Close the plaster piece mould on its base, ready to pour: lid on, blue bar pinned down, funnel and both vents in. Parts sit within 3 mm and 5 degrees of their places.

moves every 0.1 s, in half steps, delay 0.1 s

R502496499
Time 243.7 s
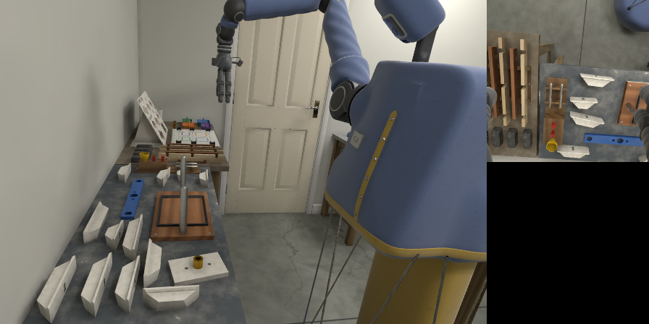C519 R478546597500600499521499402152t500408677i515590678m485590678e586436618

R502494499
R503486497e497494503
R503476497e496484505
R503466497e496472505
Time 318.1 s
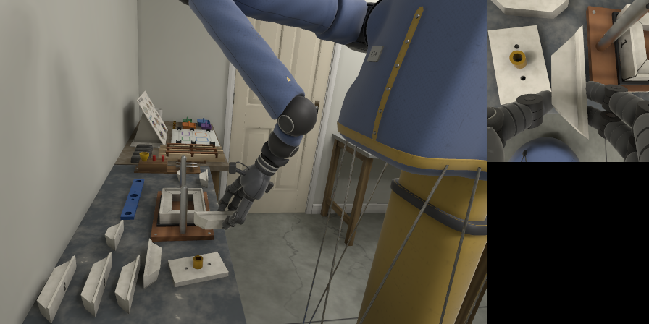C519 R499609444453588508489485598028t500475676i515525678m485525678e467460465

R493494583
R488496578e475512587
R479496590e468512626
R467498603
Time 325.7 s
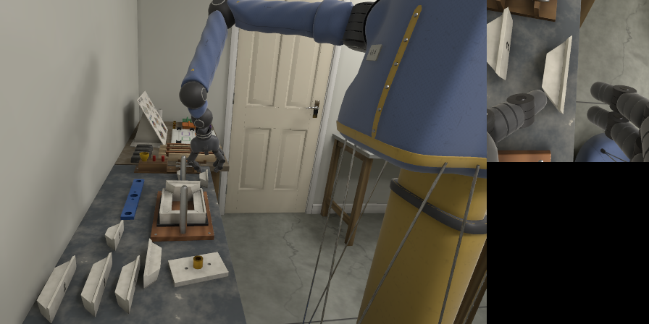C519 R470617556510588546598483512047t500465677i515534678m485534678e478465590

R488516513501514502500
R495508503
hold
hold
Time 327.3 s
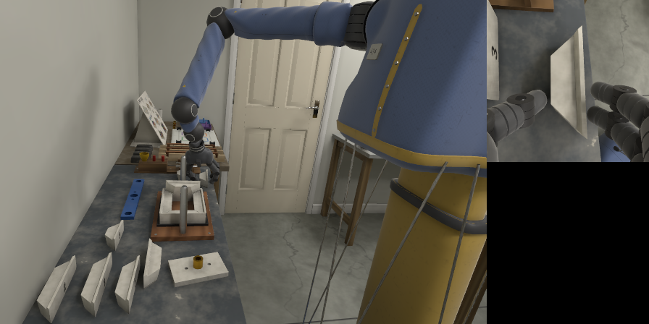C519 R468631559512588546598484506047t500465677i515534678m485534678e477473588

hold
Rt500506500i500495500m500494500
hold
Rt500506500i500495500m500494500
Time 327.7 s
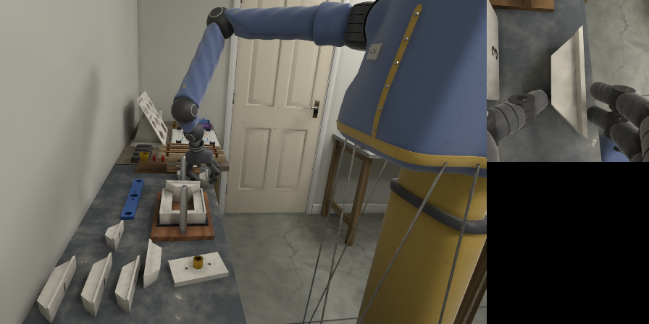C519 R468631559512588546598484506039t500469677i515531678m485530678e477473588

Rt500506500i500495500m500494500
Rt500506500i500495500m500494500
Rt500501500i500495500m500498500
Rt500502499i500499499m500498499
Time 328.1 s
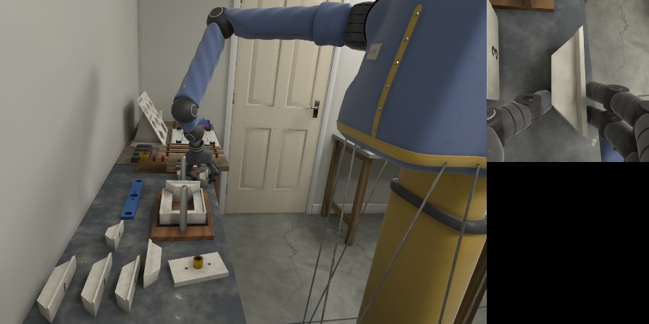C519 R468631559512588546598484506031t500473677i515527679m485526679e477473588

Rt500512496i500493498m500491497
Rt500522491i500485495m500483494
Rt500529488i500479493m500478492
R502490499m500478492
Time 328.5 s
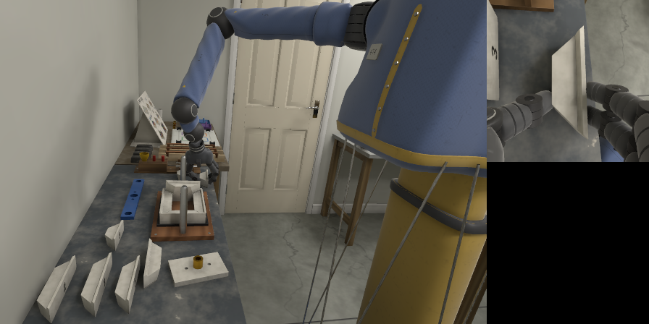C519 R468631559512588546598484506028t500475676i515526678m485525678e477473588

R502480499t500526489
R504462495500502500500
R507440491500506500500
R510418478500514500500
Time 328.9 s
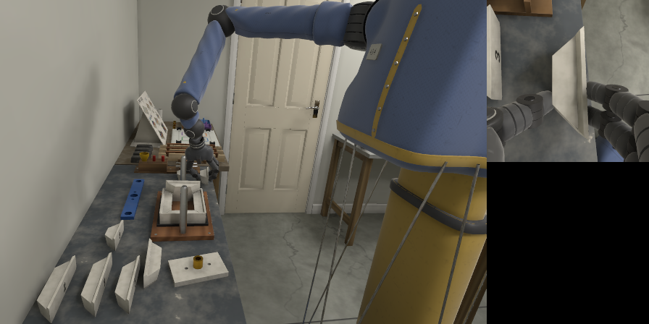C519 R468626558512588545599484505028t500475676i515526678m485525678e477471589

R516406459500526500500e505454504
R522408438502534501500e496458491
R523416419502542499500e487468473
R522432407501546498500e478462454
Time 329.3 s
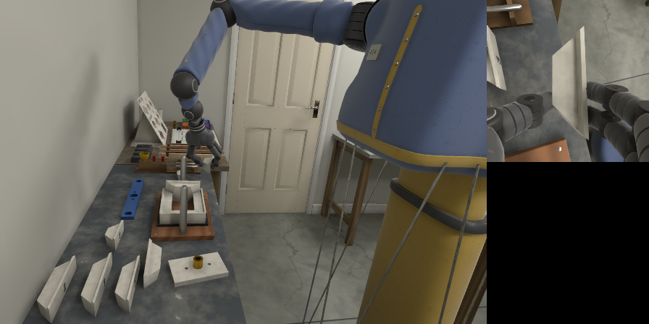C519 R471607549520589542598485486028t500475676i515526678m485525678e479462591

R517446395501550498500e472460444
R512458391501552498500e475480449
R505468389501552498500e477502456
R497476387501554498500e479516463
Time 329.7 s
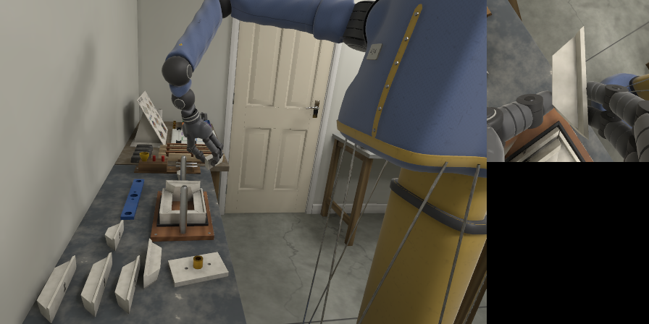C519 R474597527534588532587484453028t500475676i515526678m485525678e474454581

R489484385499554498500e481522465
R480494386499554498500e482528470
R470498385498554499500e483534472
R463508390500554500500e482542468
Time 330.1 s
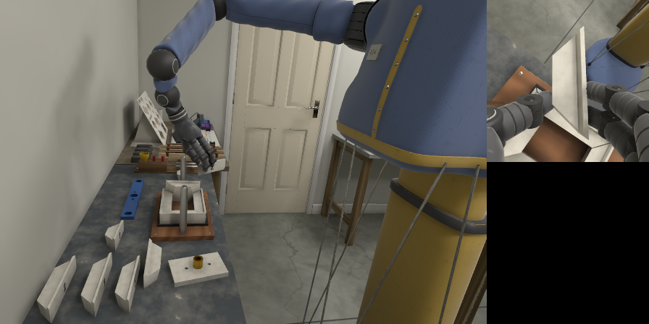C519 R471595504545588517562484423028t500475676i515526678m485525678e470458573

R457518394498554499500e485548471
R453530403498552499500
R447542414498548501500
R453550431498542501500
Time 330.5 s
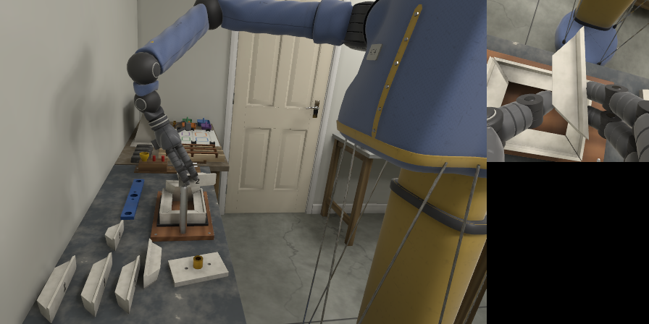C519 R461599482548588500530483406028t500475676i515526678m485525678e466466567

R466554453498532501500
R480550474499518502500
R494538486499508502500
R500522494e502530499
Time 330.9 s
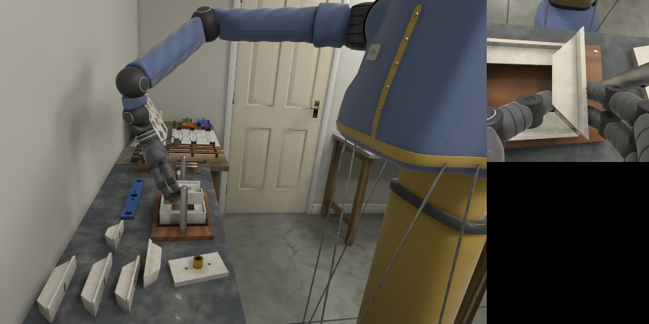C519 R455610473547588491512483402028t500475676i515526678m485525678e465477563

hold
hold
hold
R502506499504500501500
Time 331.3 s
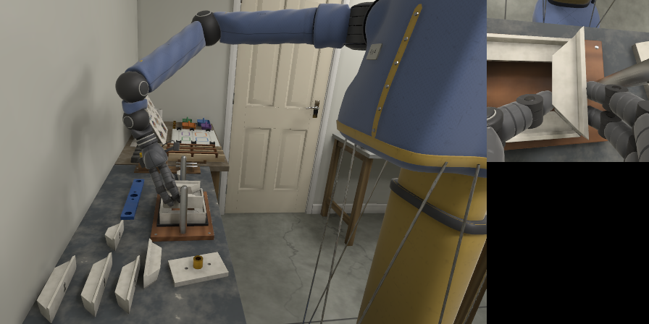C519 R454612473547588490511483402028t500475676i515526678m485525678e465481563

R502514501508498502500
R502520499508498502500i500479492m500478492
R502520499
R504514499
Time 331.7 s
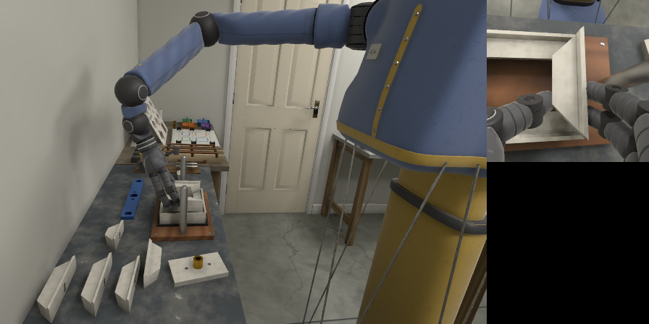C519 R454616473546589494512487402028t500475676i515526678m485525678e464482560

hold
hold
R502498499t500520493i500484495m500483495
Rt500507498i500494499m500494499
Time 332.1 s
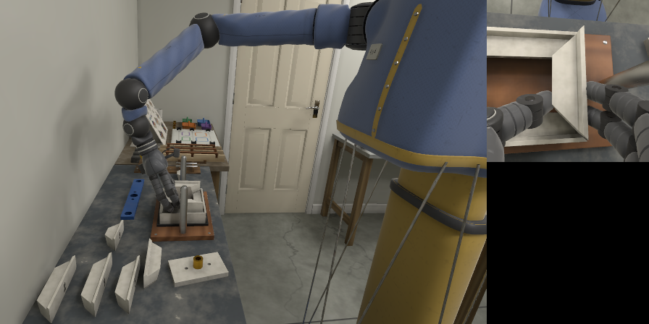C519 R455617474546589494512487402028t500475676i515526678m485525678e464483559

Rt500499500i500501500m500501500
Rt500498500i500502500m500502500
Rt500497500i500503500m500503500
Rt500497500i500504500m500504500
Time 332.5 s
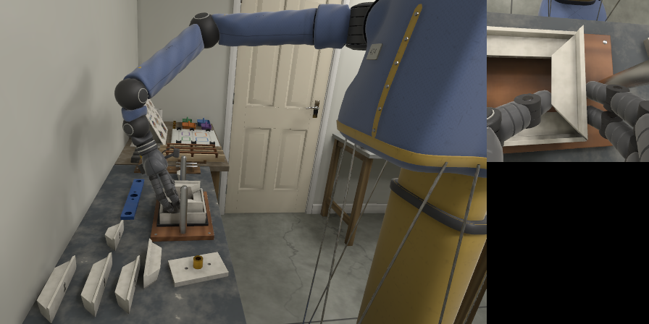C519 R454617474546589494512487402033t500472677i515527678m485527678e464483559

Rt500492500i500507500m500507500
hold
hold
hold
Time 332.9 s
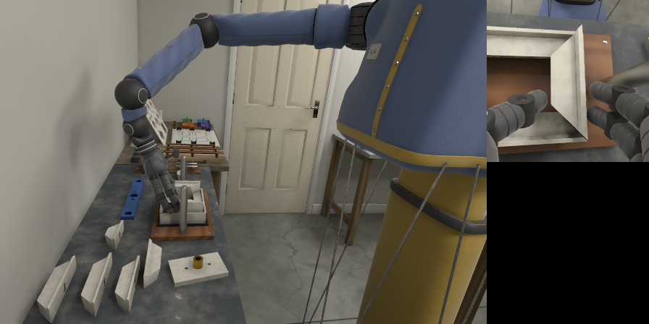C519 R454617474546589494512487402047t500465677i515534678m485534678e464483559

R502496499
R502486499
R502474499
R501452498
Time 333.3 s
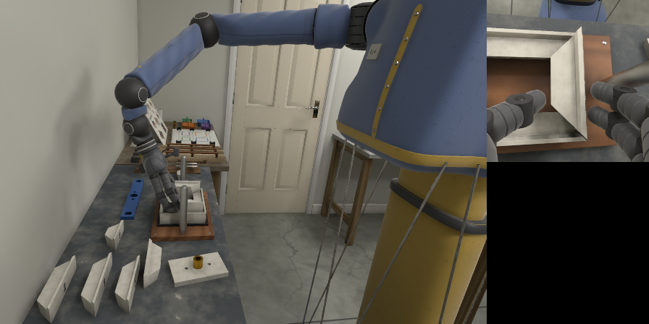C519 R455615474546589494512487402048t500464677i515535678m485534678e464482560

R499434496500498500500
R491420489499490504500e494446492
R483418481498480506500
R462424464498468508500
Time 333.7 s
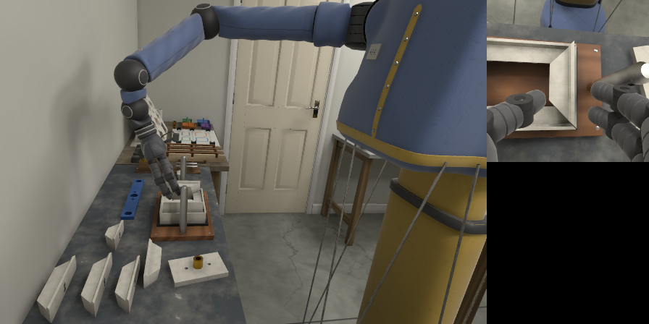C519 R453602473544590495517487402048t500464677i515535678m485534678e464475561

R448442448495458509500e476422402
R433462429492450512500e475424368
R430480416492444514500e479448361
R439502408490442514500e484486373
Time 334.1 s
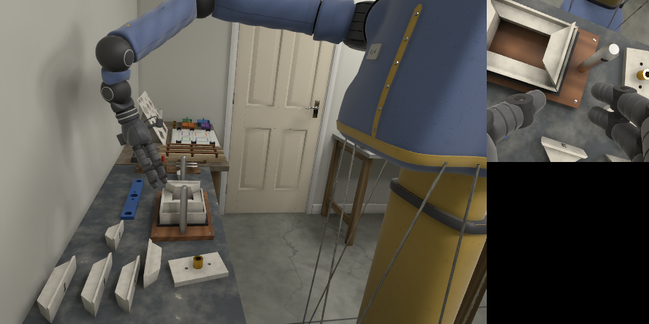C519 R441592461538593504547485413048t500464677i515535678m485534678e460459543

R444516405486442513500e489512378
R453528403487444511500
R461534402485446510500
R471538398485446508500
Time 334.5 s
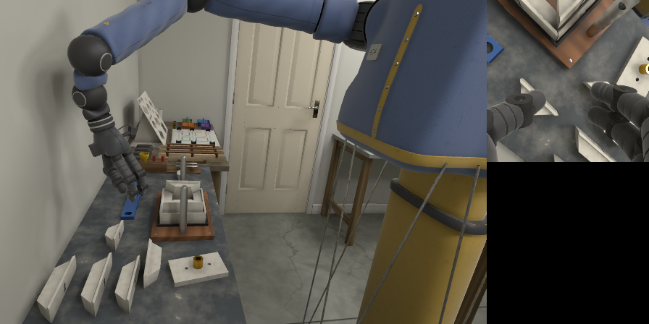C519 R428596441528596509579482442048t500464677i515535678m485534678e458458517

R480542395483446508500
R489546393484448506500
R496548397484450504500e512552408
R503548401483450501500e512566420
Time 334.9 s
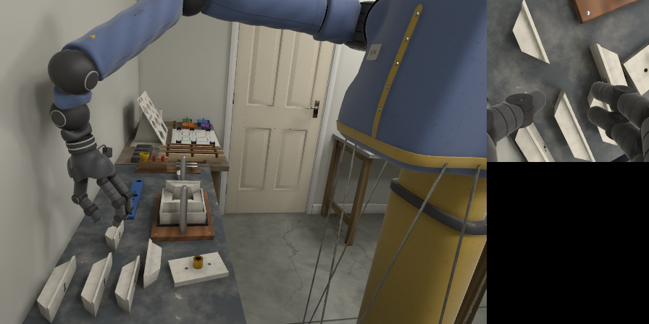C519 R424605419522597508596480478048t500464677i515535678m485534678e459463495

R510550407484452499500e514566423
R512544422487460501500
R517540440489468501500
R510522463492480500500
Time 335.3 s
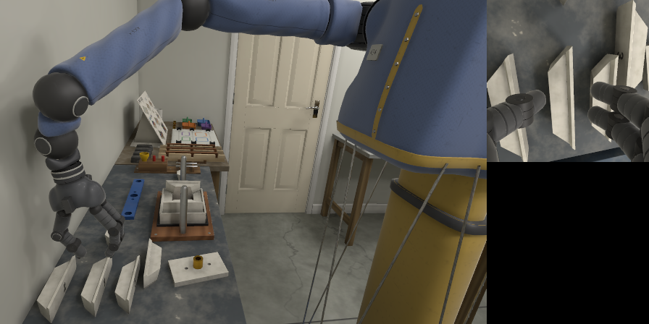C519 R425615401520598505597479512048t500464677i515535678m485534678e462474479

R509520482
R506510493498498501500
hold
hold
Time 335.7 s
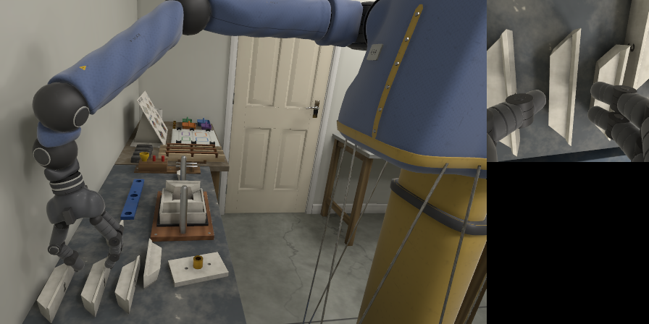C519 R426619398520598503596480519048t500464677i515535678m485534678e463477475

hold
hold
hold
hold
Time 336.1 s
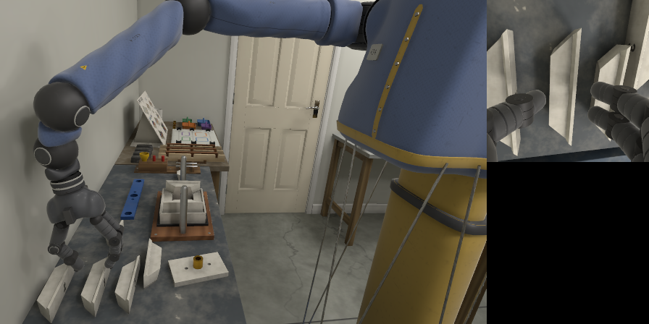C519 R426619398520598503596480519048t500464677i515535678m485534678e463477475

hold
R504508499
R506522500e503538488
R507536498e505556489
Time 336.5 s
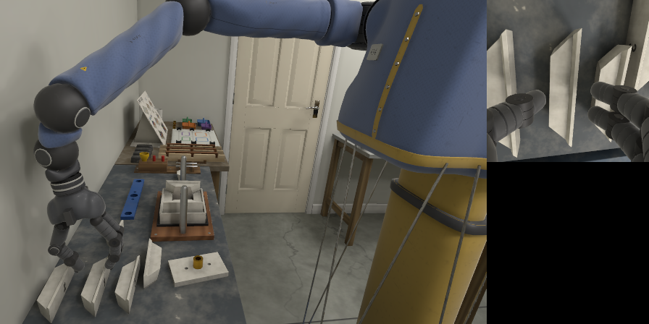C519 R426620398520598503596480519048t500464677i515535678m485534678e463477475

R504544499502500501500e511556482
R504538499e510542478
R502522499e509530484
R502510499e507520490
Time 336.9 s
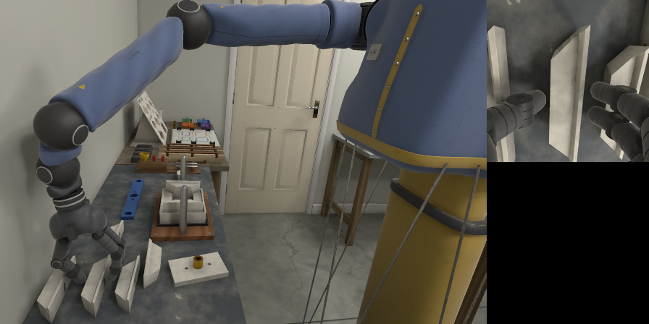C519 R426628398520598504596479519048t500464677i515535678m485534678e464486473

R502502501
R502498501
hold
Rt500504500i500496500m500495500
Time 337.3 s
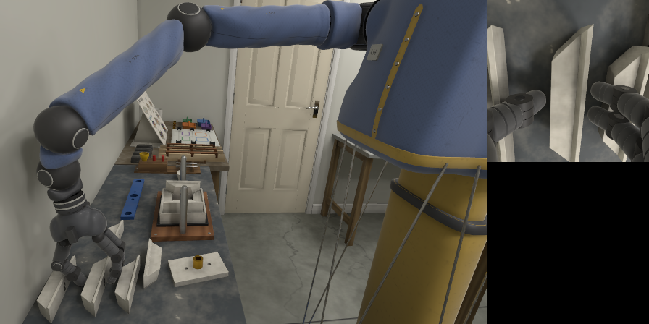C519 R426630398520598504596479519048t500464677i515535678m485534678e464488473

Rt500505500i500495500m500494500
Rt500505500i500495500
Rt500505500i500495500m500494500
Rt500505500i500495500m500494500
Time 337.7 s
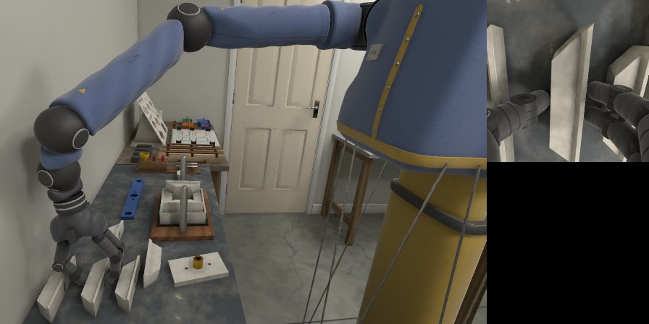C519 R426630398520598504596480519038t500469677i515530678m485529678e464488473

Rt500505500i500495500m500494500
Rt500500499i500495500m500498500
Rt500501499i500499500
Rt500511497i500493498m500491497
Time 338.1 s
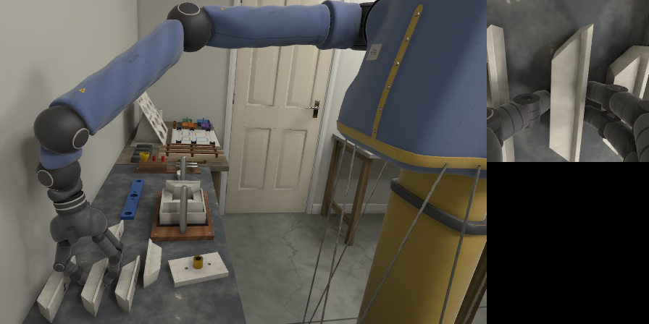C519 R426630398520598504596480519033t500470677i515525678m485525679e464488473

Rt500522492i500487495m500484494
R502496499t500529489i500480493m500478492
R502484499
R503470503
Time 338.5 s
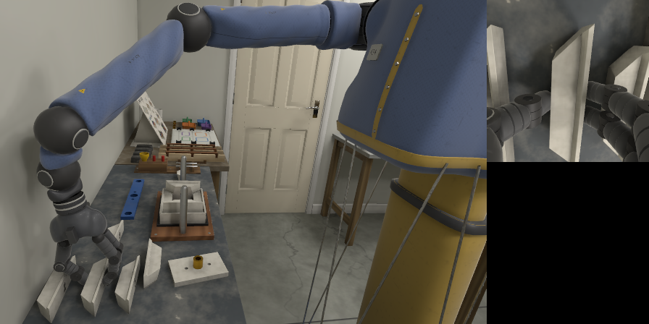C519 R426629398520598504596480519028t500474676i515525678m485524678e464487473

R510448517t500526489m500478492
R519432537
R527420560
R536418577
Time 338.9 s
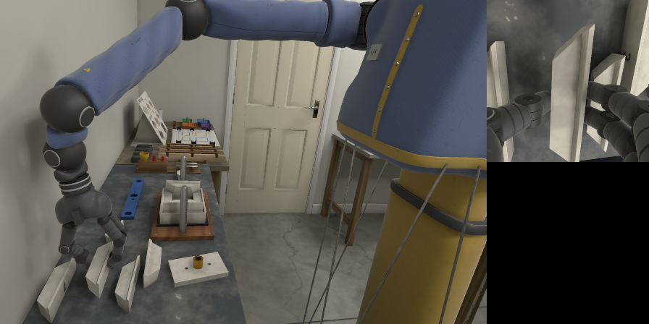C519 R429617405519598504596480519028t500474676i515525678m485524678e460476486

R541420589
R543424591e489442605
R545428592e494442600
R546430594501500496500e500446602
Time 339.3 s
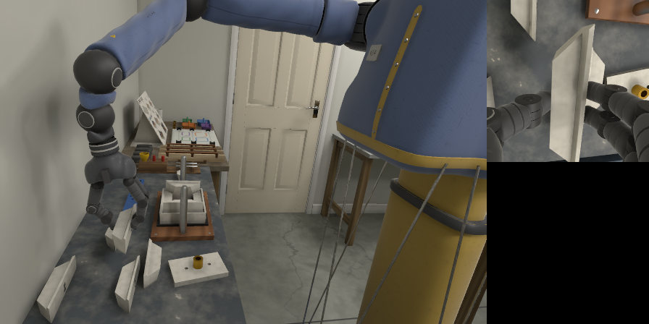C519 R436603421519598503596481519028t500474676i515525678m485524678e457466505

R545434596e505452607
R546442600e510460603
R546440600
R550444604
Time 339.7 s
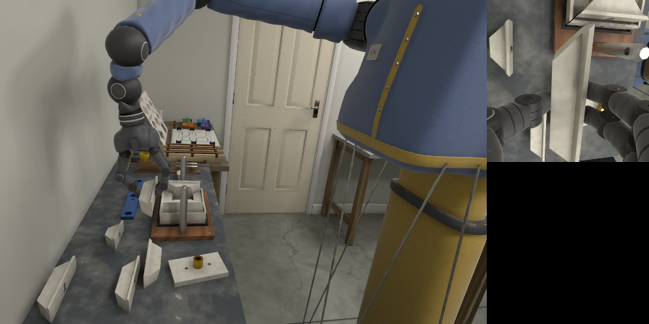C519 R446590442519598503596481519028t500474676i515525678m485524678e459454528

R549450605
R549456605e529470602
R552466608e534474605
R552476610501500496500e538484607
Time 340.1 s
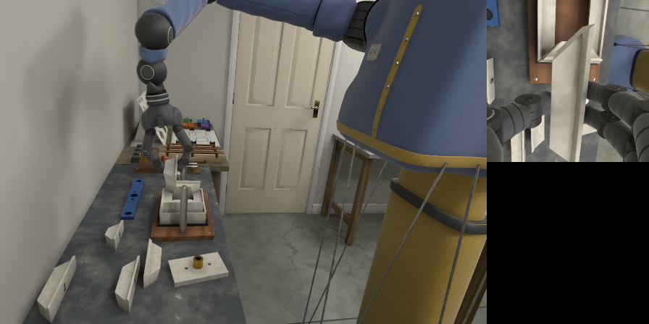C519 R457580467519598503596480519028t500474676i515525678m485524678e466445558

R550496610
R548518603
R542550587
R533574568e514546546
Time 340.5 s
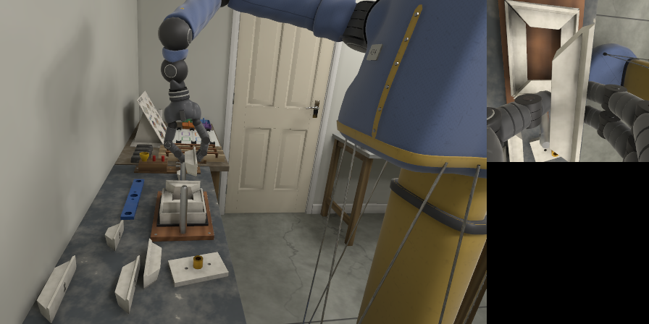C519 R465582487520598503596480519028t500474676i515525678m485524678e473445575

R521586541e503560526
R511578520e499578518
R507558506e499570512
R506534502
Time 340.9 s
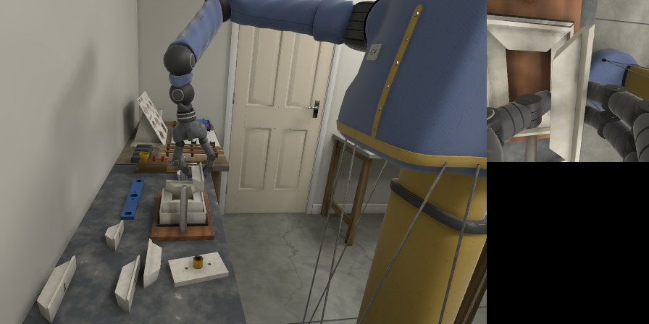C519 R469600495521598504596478519028t500474676i515525678m485524678e474458582

R506514500
R502500499
hold
hold
